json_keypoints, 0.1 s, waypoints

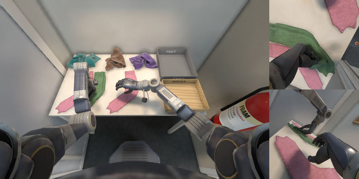R 494 89 865, 12 56 -82, 17 80 57, 50, tips 15 14 125, 21 79 126, 4 79 125, -13 80 122, -27 82 110. L 451 325 833, -61 41 -68, -56 38 74, 0, tips 14 -38 126, 22 -48 125, 4 -49 126, -13 -47 122, -28 -49 109. Base. Head 0 58. Camera 103 0 1508, 53 0 -85, 0 -100 0
{"right": {"points": [480.4, 22.1, 963.4, 488.2, 61.0, 844.8, 500.3, 117.5, 885.0], "thumb": [14.6, 13.9, 124.7], "index": [21.4, 79.4, 125.8], "middle": [4.3, 79.4, 125.2], "ring": [-12.6, 79.7, 121.8], "little": [-27.3, 81.6, 109.7]}, "left": {"points": [524.6, 275.6, 913.8, 445.6, 328.8, 840.1, 456.8, 321.3, 825.4], "thumb": [13.6, -37.6, 126.1], "index": [22.2, -48.0, 124.9], "middle": [4.2, -49.1, 125.8], "ring": [-12.8, -46.6, 121.9], "little": [-27.6, -48.7, 109.1]}, "base": [0.0, 0.0, 0.000], "head": [-0.001, 1.012]}

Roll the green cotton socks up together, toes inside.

{"right": {"points": [479.9, 21.9, 963.7, 487.7, 60.9, 845.2, 499.8, 117.2, 885.2], "thumb": [14.6, 14.0, 124.7], "middle": [4.4, 79.5, 125.1], "little": [-27.6, 80.8, 109.9]}, "left": {"points": [528.0, 273.4, 908.6, 451.9, 324.6, 830.6, 463.7, 316.6, 816.5], "thumb": [16.2, -56.6, 119.8], "index": [20.5, -40.6, 121.3], "middle": [4.5, -44.4, 123.5], "little": [-27.5, -48.6, 109.1]}, "base": [0.9, -0.1, 0.000], "head": [0.002, 1.010]}
